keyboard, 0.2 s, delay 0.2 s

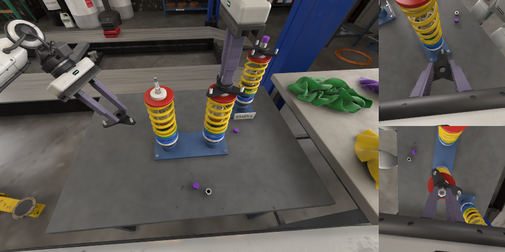R 95 231 343, 0 100 0, -10 0 99, 18. L -231 364 335, 55 82 -14, -26 0 -97, 40. Base. Head -3 52. Camera 1284, 0 79 61, 100 0 0

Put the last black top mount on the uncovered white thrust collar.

R> e23 x9 L> d7 r47 s2 q1 x10
